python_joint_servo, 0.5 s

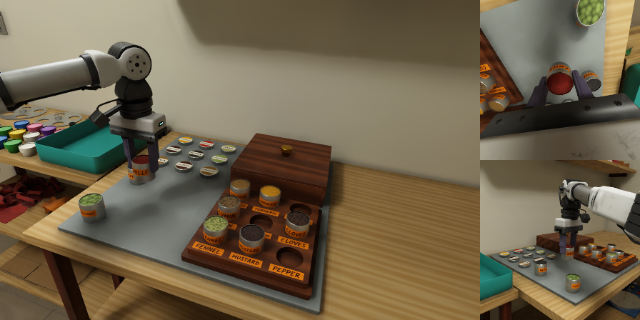R joints -67 99 81 99 80 97 149, 726 149 976, 0 0 -100, 4 100 0, 47. Torso joints 608. Base. Camera 243 -204 1302, 85 22 -48, 28 -96 5
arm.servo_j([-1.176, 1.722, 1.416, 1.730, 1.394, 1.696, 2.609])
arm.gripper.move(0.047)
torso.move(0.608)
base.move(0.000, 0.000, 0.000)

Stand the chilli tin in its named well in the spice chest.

arm.servo_j([-0.939, 1.767, 1.413, 1.735, 1.346, 1.688, 2.361])
arm.gripper.move(0.030)
